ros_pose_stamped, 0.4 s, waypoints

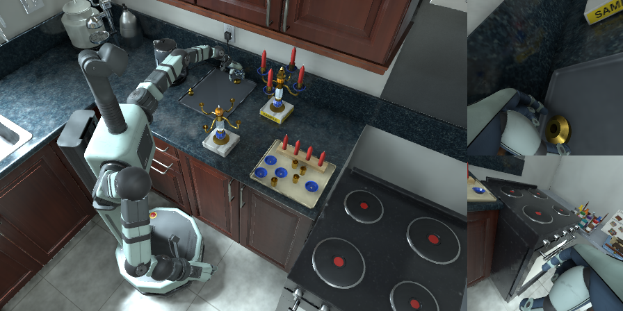R 406 -396 138, 7 41 -91, 99 -17 0, 32, tips 13 9 104, 12 70 105, 5 37 62, -9 34 55. L 431 721 28, 3 -8 -100, -93 -36 0, 33, tips 12 -8 104, 13 -71 105, 5 -37 62, -8 -34 56. Base. Camera 539 -769 1212, -6 62 -78, 100 7 -1
right_pose: {position: {x: 0.4056, y: -0.3964, z: 0.1377}, orientation: {x: -0.749, y: -0.629, z: -0.160, w: 0.137}}
right_gripper: {position: 0.0320}
right_thumb: {thumb_x: 0.0129, thumb_y: 0.0087, thumb_z: 0.1045}
right_index: {index_x: 0.0125, index_y: 0.0696, index_z: 0.1053}
right_middle: {middle_x: 0.0051, middle_y: 0.0369, middle_z: 0.0620}
right_ring: {ring_x: -0.0087, ring_y: 0.0337, ring_z: 0.0551}
left_pose: {position: {x: 0.4313, y: 0.7211, z: 0.0281}, orientation: {x: 0.823, y: -0.567, z: 0.032, w: 0.023}}
left_gripper: {position: 0.0329}
left_thumb: {thumb_x: 0.0124, thumb_y: -0.0082, thumb_z: 0.1044}
left_index: {index_x: 0.0127, index_y: -0.0708, index_z: 0.1053}
left_middle: {middle_x: 0.0047, middle_y: -0.0366, middle_z: 0.0624}
left_ring: {ring_x: -0.0083, ring_y: -0.0343, ring_z: 0.0557}
base: {forward: 0.0000, left: 0.0000, turn_left: 0.000}

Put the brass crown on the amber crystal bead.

right_gripper: {position: 0.0319}
right_index: {index_x: 0.0125, index_y: 0.0698, index_z: 0.1053}
right_middle: {middle_x: 0.0051, middle_y: 0.0369, middle_z: 0.0621}
right_ring: {ring_x: -0.0087, ring_y: 0.0337, ring_z: 0.0552}
left_pose: {position: {x: 0.4312, y: 0.7209, z: 0.0116}, orientation: {x: 0.823, y: -0.567, z: 0.032, w: 0.024}}
left_gripper: {position: 0.0324}
left_thumb: {thumb_x: 0.0128, thumb_y: -0.0083, thumb_z: 0.1044}
left_index: {index_x: 0.0126, index_y: -0.0711, index_z: 0.1053}
left_middle: {middle_x: 0.0052, middle_y: -0.0366, middle_z: 0.0628}
left_ring: {ring_x: -0.0082, ring_y: -0.0344, ring_z: 0.0558}
base: {forward: 0.0000, left: 0.0001, turn_left: -0.001}
